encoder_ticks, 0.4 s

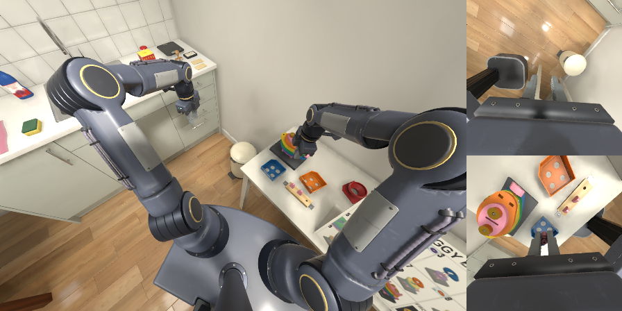R joints -33 37 -21 96 -8 54 94, 471 -96 186, 0 0 -100, -95 -30 0, 12. L joints 33 25 21 86 -30 68 86, 469 401 219, 0 0 -100, 100 0 0, 29. Torso joints 590. Base. Camera 37 27 749, 49 20 -85, 37 -93 0
1670,2475,1811,3138,1952,2667,3114,12,2429,2332,2284,3029,1702,2820,3028,29,590,0,0,2048

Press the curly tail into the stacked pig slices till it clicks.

1665,2647,1758,2834,2055,2805,3385,0,2429,2332,2284,3029,1703,2820,3028,29,590,0,0,2048
